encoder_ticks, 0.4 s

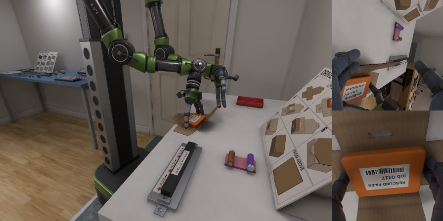R joints -40 18 65 -35 -102 -53, 488 28 16, 12 2 -99, -6 100 2, 126, tips 0 -72 145, 12 72 146, -12 70 147. L joints 7 5 76 99 -70 73, 595 77 131, 44 -69 -57, 21 -54 81, 91, tips 0 54 146, 12 -53 147, -12 -55 146. Torso joints 699. Base. Camera 828 -599 355, -58 72 -38, 78 62 -2
1597,2258,2785,1651,889,1447,126,0,-72,145,12,72,146,-12,70,147,2125,2106,2915,3169,1256,2880,91,0,54,146,12,-53,147,-12,-55,146,699,0,0,2048

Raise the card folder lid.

1597,2258,2768,1650,903,1454,124,0,-71,146,12,69,147,-12,70,147,2124,2103,2918,3176,1257,2882,76,0,54,146,12,-53,147,-12,-43,147,698,0,0,2048
